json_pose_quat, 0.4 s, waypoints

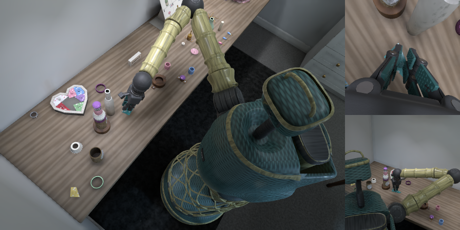R 546 -306 99, 29 2 -96, 6 -100 0, 14. Base. Camera 538 294 1154, -19 -45 -87, -98 8 17
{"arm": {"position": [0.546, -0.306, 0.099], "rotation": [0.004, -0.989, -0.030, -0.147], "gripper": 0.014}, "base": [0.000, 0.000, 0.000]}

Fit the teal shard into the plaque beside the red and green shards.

{"arm": {"position": [0.570, -0.384, 0.145], "rotation": [0.004, -0.989, -0.022, -0.145], "gripper": 0.008}}
